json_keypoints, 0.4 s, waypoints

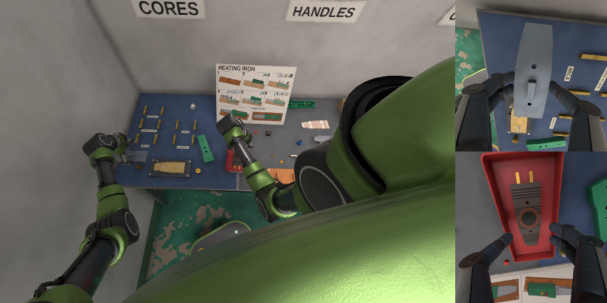R 467 -302 74, 13 -1 -99, 56 83 7, 59, tips 0 -39 145, 12 37 147, -12 38 146. L 669 190 94, -1 0 -100, 86 -51 -1, 50, tips 0 35 145, 12 -32 146, -12 -33 146. Base. Head -28 63. Camera 92 -30 944, 39 -21 -89, -48 -88 0
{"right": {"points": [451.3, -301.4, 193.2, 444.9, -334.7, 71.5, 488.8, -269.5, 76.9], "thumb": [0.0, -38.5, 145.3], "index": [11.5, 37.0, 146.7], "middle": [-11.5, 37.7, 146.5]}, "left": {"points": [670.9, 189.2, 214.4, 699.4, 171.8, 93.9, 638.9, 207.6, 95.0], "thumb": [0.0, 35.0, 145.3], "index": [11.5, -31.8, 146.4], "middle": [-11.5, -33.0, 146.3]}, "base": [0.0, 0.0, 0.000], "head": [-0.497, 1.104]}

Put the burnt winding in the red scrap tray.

{"right": {"points": [425.2, -293.5, 214.9, 444.2, -334.2, 97.0, 486.1, -269.5, 107.0], "thumb": [0.0, -37.8, 145.3], "index": [11.5, 36.4, 146.6], "middle": [-11.5, 37.4, 146.5]}, "left": {"points": [669.8, 189.4, 216.1, 692.2, 175.7, 95.8, 644.1, 204.2, 96.5], "thumb": [0.0, 25.1, 143.2], "index": [11.5, -24.6, 144.8], "middle": [-11.5, -25.2, 145.1]}, "base": [-0.1, -0.1, 0.000]}
